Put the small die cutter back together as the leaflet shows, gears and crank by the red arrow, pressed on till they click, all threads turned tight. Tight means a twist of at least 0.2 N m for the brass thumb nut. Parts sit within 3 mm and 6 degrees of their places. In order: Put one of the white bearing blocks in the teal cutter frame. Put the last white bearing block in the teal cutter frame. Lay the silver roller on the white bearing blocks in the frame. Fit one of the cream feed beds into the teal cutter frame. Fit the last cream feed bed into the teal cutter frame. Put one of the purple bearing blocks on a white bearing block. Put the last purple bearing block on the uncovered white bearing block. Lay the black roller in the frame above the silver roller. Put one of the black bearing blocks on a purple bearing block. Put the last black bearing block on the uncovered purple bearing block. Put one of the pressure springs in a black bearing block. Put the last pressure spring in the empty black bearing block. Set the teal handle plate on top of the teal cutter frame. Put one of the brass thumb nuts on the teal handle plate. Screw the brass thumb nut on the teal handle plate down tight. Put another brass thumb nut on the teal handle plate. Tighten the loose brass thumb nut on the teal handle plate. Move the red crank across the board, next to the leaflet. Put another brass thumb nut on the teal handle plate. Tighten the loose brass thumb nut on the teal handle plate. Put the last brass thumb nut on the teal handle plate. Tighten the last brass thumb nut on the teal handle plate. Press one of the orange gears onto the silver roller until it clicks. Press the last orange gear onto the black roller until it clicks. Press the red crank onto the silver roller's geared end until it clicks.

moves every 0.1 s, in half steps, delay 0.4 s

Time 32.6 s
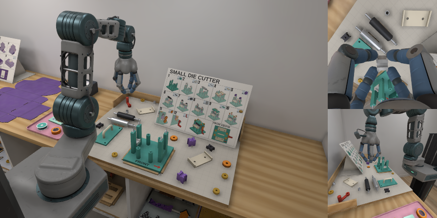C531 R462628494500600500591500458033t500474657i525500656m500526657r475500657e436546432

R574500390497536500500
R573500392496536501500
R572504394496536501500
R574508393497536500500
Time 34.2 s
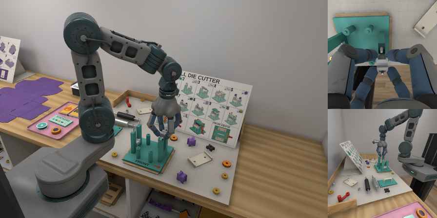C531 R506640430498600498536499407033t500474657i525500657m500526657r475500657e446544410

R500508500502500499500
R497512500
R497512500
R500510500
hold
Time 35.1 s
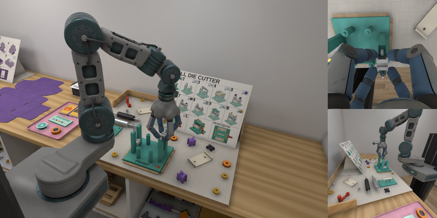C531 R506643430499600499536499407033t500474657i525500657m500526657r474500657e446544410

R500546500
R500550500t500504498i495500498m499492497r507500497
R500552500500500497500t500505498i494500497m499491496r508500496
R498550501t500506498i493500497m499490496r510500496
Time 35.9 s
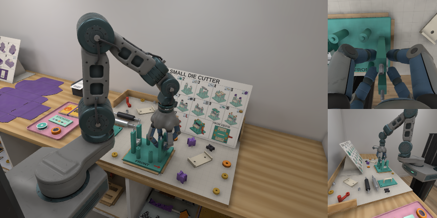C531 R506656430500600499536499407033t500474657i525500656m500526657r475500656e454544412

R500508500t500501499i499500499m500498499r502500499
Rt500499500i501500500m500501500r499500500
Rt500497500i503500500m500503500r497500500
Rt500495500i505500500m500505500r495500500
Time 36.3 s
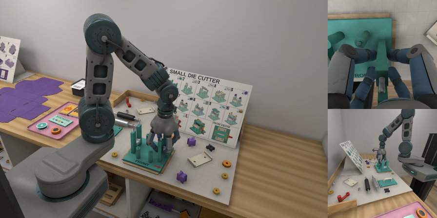C531 R506661430500600499536499407033t500475657i525500656m500526657r475500657e458545414

Rt500493500i507500500m500506500r493500500
Rt500495500
Rt500496501i503500501r497500501
Rt500496502
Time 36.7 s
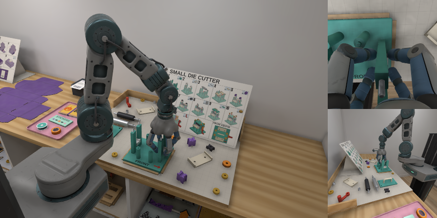C531 R506662430500600499536499407038t500472657i527500657m500529657r472500657e458545415

hold
Rt500496501
hold
Rt500496501
hold
R500490503t500496501
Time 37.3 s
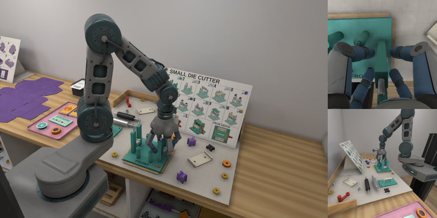C531 R506662430500600499536499407047t500468657i533500658m500534657r466500658e458545415

R500470503t500496501
R498442501
R499414498t500501500
R497398502498498501500t500500499i503500500m500503501r497500500
R491394511500494503500
R470408534500480503500i503500500
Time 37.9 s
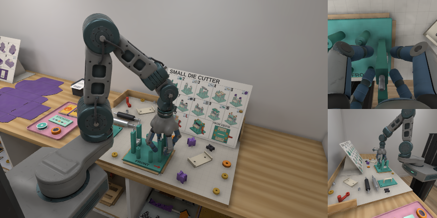C531 R506659430500600499537499407051t500464658i533500658m500534657r466500658e456544414

R444432562500460503500m500501500
R422460587498446501500
R412482597500442500500
R411494598501444502500
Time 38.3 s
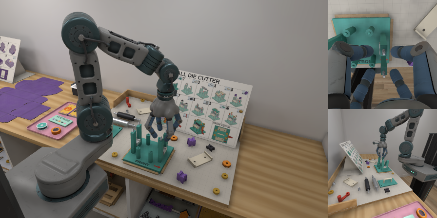C531 R505639431500600499538499408053t500464657i535500658m500536658r465500658e443544410

R412498597501444502500
R412500597501444502500
R412502597501444502500
R414510596501442502500
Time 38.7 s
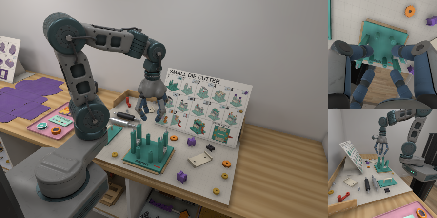C531 R491629447501600499567499426054t500464657i536500658m500536658r464500658e433544409

R417526594501438502500
R428554581501436502500
R442584566503438500500
R457606550503440500500
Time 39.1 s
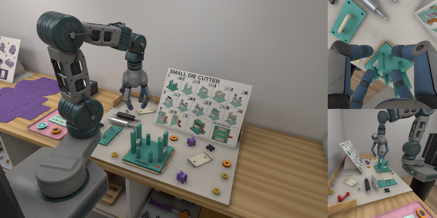C531 R472629467501600499591499458054t500464657i536500658m500537658r464500658e431544412

R466614539503444500500
R475602527503454500500
R483576517503466500500
R490546510503478500500
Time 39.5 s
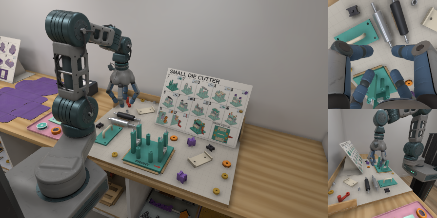C531 R457640484501600499600499502054t500464657i537500658m500537658r464500658e432544424

R498520504
R501504502501498502500
R502500499
hold
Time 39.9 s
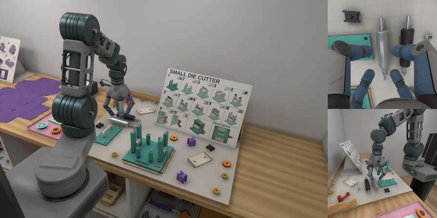C531 R451660491501600499594500535054t500464657i537500658m500537658r464500658e435548439

hold
hold
R502516499
R503532500
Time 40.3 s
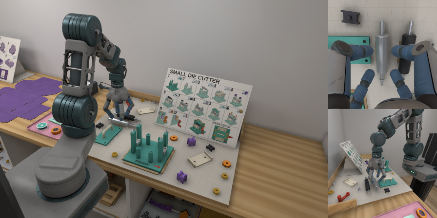C531 R450663492500600500592500540054t500464657i537500658m500537658r464500658e436549441

R503538500
R500530500
R499524498
R500520500
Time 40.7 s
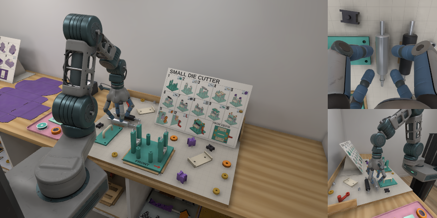C531 R451665492500600500592500539054t500464657i537500658m500537658r464500658e436549441

hold
R500504500
Rt500504500i495500500m500494500r505500500
hold
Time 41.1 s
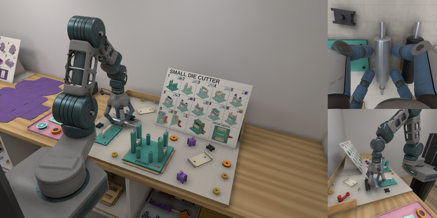C531 R451671492500600500592500539054t500464657i536500658m500537658r464500658e438551446

Rt500504500i495500500
Ri499500500m500499500r501500500
Rt500508497i487500495m500486495r513500495
Rt500516493i474500488m500474487r525500488
R501496502t500520491i468500484m500468483r531500484
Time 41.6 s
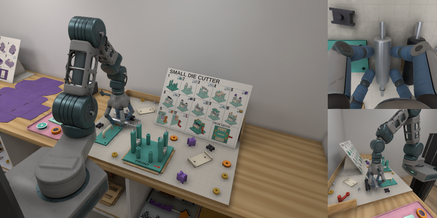C531 R451672491500600499592500539048t500466657i533500658m500533658r466500657e438552447

R501486502t500518492i471500486m500470485r529500486
R501472502i471500485m500471485r529500486
R500458500
R499452498
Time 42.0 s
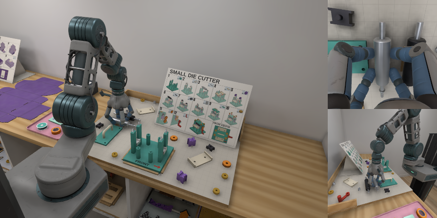C531 R451672492500600500592500539041t500469656i530500657m500530657r469500656e438552447

R500458500
R500472500
R502486499
hold
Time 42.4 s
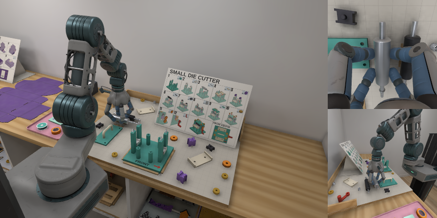C531 R451667492500600500592500539040t500470656i530500657m500529657r470500656e437550444

hold
hold
R504474495
R507448490
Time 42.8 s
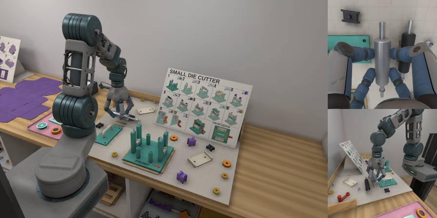C531 R451662492500600500592500539040t500470656i530500657m500529657r470500656e436549440

R513416481
R519396474
R524384468
R528386460
R543406440
